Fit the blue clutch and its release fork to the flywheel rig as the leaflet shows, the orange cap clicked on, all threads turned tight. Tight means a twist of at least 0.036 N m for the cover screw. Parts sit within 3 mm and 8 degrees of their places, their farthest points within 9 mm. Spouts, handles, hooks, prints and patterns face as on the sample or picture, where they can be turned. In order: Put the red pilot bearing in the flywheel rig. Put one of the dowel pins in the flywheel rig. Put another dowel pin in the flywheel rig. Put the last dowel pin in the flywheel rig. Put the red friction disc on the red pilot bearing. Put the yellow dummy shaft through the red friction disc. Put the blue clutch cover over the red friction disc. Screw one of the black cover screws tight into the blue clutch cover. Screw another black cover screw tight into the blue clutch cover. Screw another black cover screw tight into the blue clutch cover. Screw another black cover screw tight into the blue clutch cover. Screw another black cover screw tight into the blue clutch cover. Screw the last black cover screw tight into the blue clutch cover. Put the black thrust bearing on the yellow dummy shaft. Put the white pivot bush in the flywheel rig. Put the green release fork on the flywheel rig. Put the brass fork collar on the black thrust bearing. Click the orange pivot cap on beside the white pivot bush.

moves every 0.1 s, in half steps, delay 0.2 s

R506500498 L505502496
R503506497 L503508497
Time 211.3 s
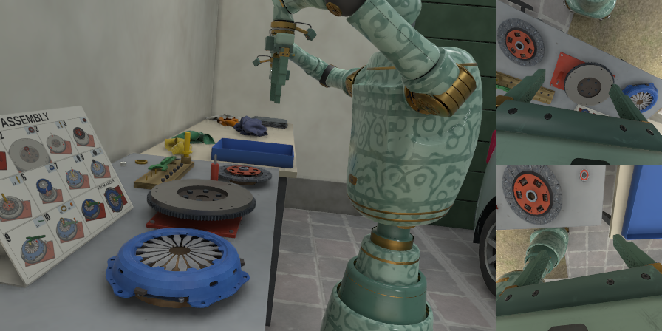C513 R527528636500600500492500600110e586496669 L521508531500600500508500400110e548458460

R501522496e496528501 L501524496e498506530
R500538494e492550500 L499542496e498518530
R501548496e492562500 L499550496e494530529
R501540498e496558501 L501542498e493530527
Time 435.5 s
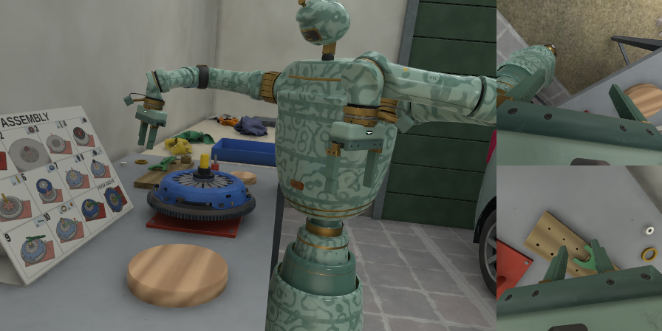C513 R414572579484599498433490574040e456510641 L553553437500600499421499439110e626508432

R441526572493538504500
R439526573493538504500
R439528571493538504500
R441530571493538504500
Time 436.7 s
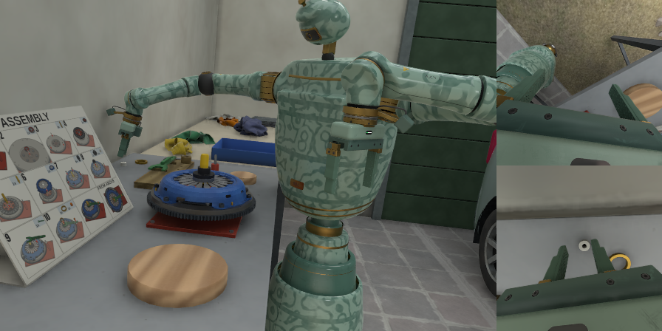C513 R386589616476597498492500600040e460515647 L553553436500600499421499439110e626508432

hold
hold
R503500497
hold
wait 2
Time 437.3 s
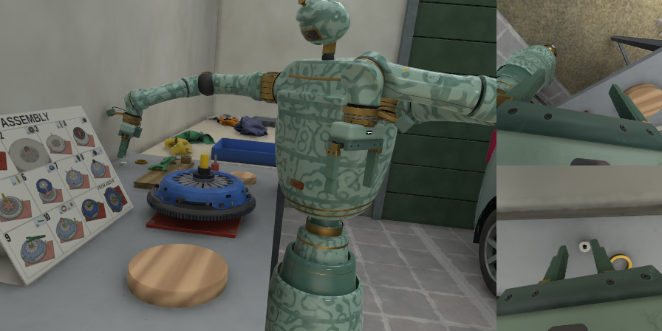C513 R386589616476597498491500600040e460514647 L553553437500600499421499439110e626508432

R504510499
R505518503500502500500
R506532507
R506538507
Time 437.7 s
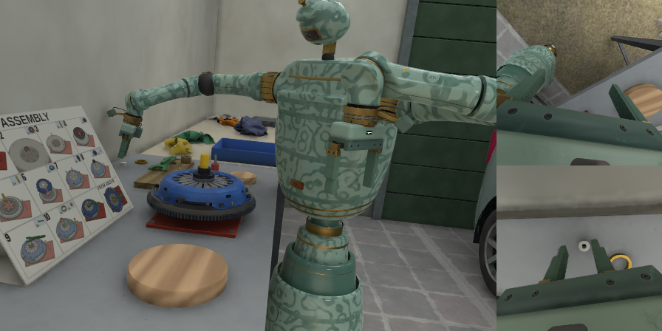C513 R387590616476597498492500600040e461515648 L553553437500600499421499439110e626508432

R507536502
R504524499
R501514498
hold
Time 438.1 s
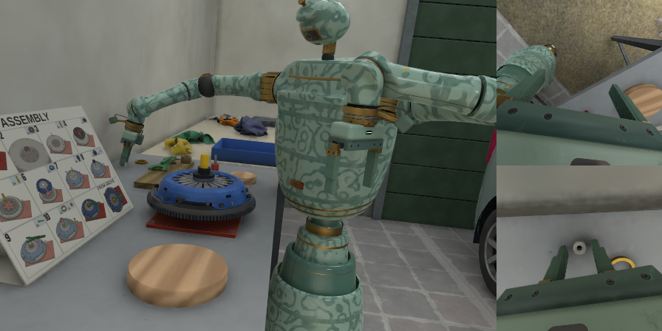C513 R388597618476597498492500600040e461517647 L553553437500600499421499439110e626508432

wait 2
R501502496500500500460
hold
R501502498
hold
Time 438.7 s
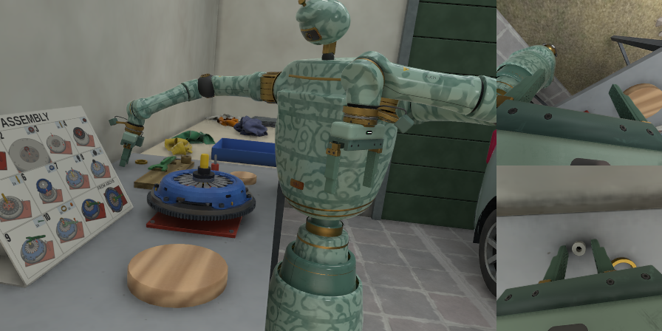C513 R388598618475597498492500600026e460517647 L553553437500600499421499439110e626508432

R501498498
R501494496
R506486492500498500500
R513478488502496499500
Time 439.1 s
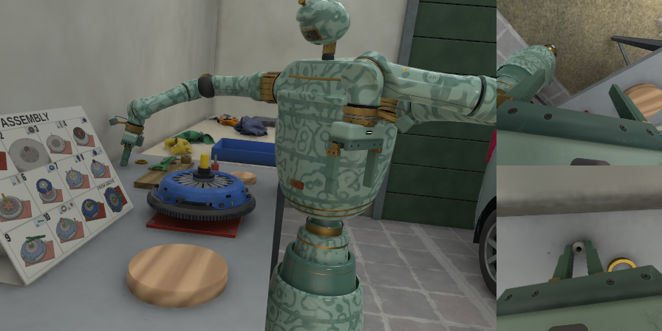C513 R388597618475597498492500600021e461517647 L553553437500600499421499439110e626508432

R528470475502492499500
R549466459501486498500
R566460446501482498500
R576458437501480498500
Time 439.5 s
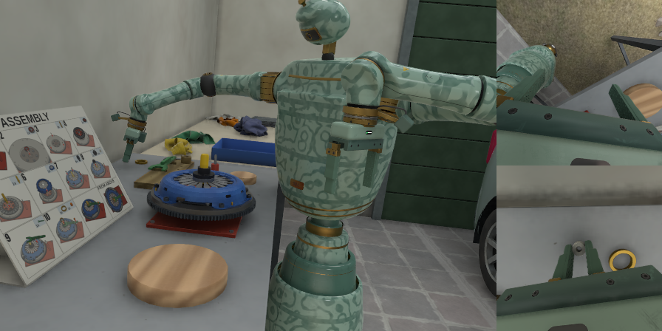C513 R393591613476597497486500599021e463515651 L553553437500600499421499439110e626508432

R579460434499480498500
R579462434499480498500
R581464434501480498500
R581464432501480498500
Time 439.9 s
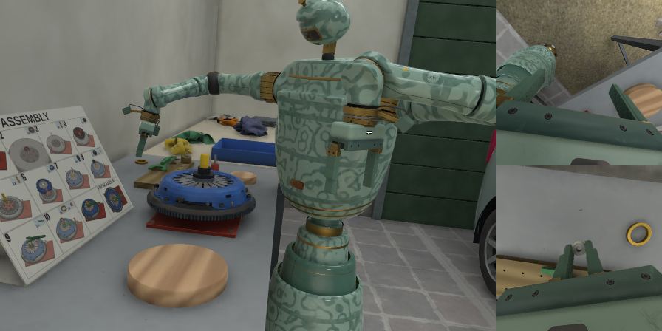C513 R409582600476597494473500596021e467513655 L553553437500600499421499439110e626508432

R581466432501480498500
R583464431499480498500
R583464431499480496500
R583464431501480498500
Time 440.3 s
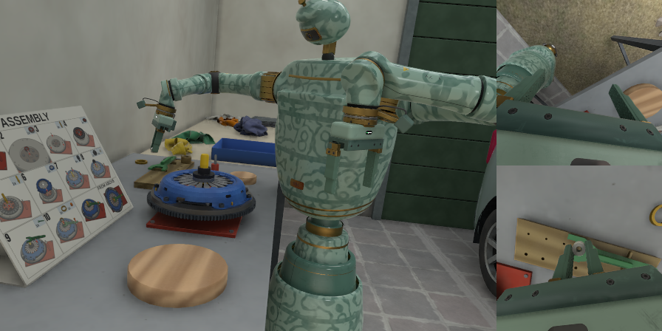C513 R426574587478597491459499591021e466513655 L553553437500600499421499439110e626508432

R581466432501480498500e486482487
R579466432499480498500e487480483
R581464432499480498500
R583464433499480498500
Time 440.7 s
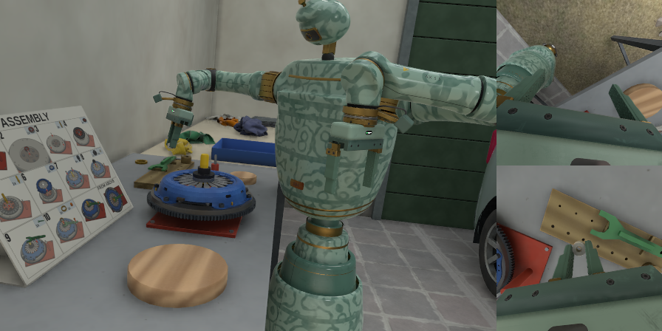C513 R443566573480597487447500585021e461509648 L553553437500600499421499439110e626508432

R581464432500480500500
R581466432500480500500
R581468432500480500500
R581468432499480498500
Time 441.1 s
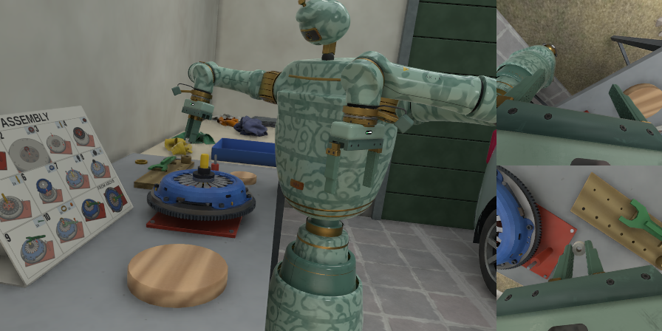C513 R459558560481597485435500576021e454504635 L553553437500600499421499439110e626508432

R577474435499480498500
R570484439500480500500
R550500455498484501500
R525516477
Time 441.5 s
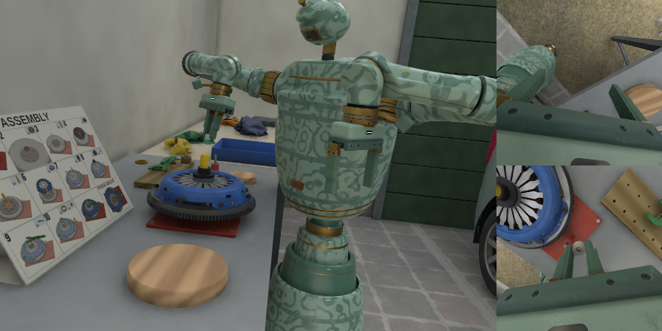C513 R475552547483597482425499566021e449495615 L553553436500600499421499439110e626508432

R506520492499498498500
hold
hold
R501502496
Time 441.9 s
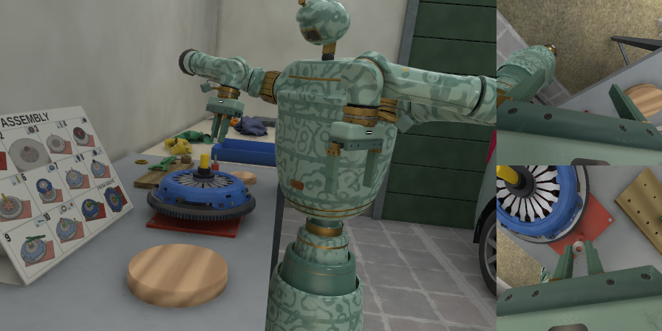C513 R479555545484597481423500563021e448496611 L553553437500600499421499439110e626508432

hold
R499510496
R498520494
R498530494
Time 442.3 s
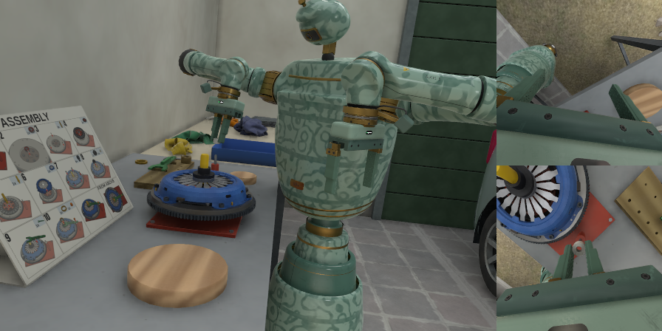C513 R479555545484597481423500563021e448497611 L553553437500600499421499439110e626508432

R498536494
R500534494
R500526494
R499518496
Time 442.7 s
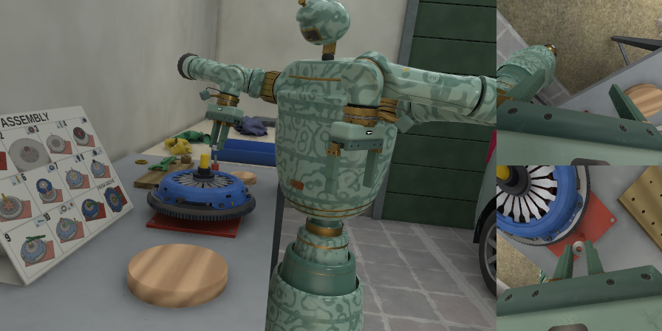C513 R478562544484597481423500563021e447501610 L553553437500600499421499439110e626508432

R499516496
R499518498
R501526496
R501536496
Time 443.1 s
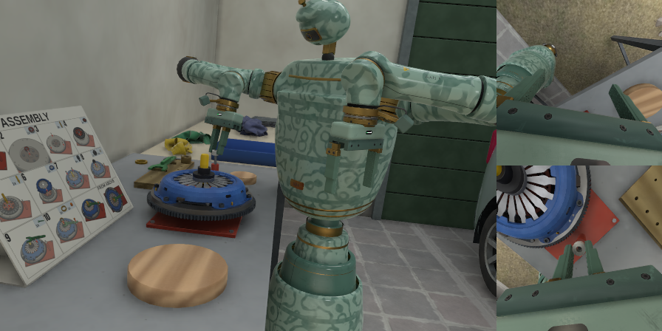C513 R478564544484597480423500563021e447503610 L553553437500600499421499439110e626508432

R501544498
R502542499
R504542499
R504540499
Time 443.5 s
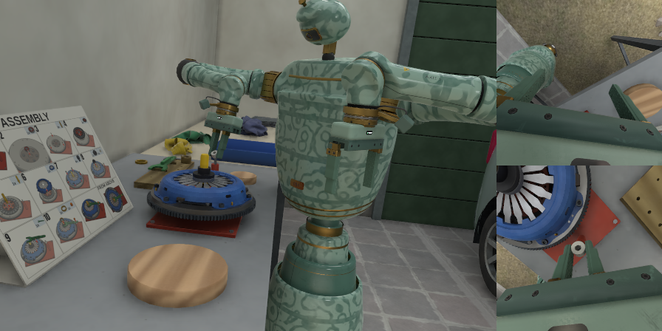C513 R478567544483596480423499563021e446506609 L553553437500600499421499439110e626508432

hold
hold
R499504496500500500500 L498506494
hold
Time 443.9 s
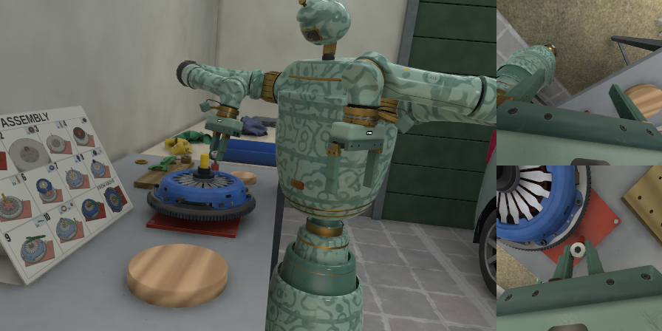C513 R478569544482596480423499564021e446506609 L553553437500600499421499439110e626508432

hold
hold
hold
R498504494502500499508
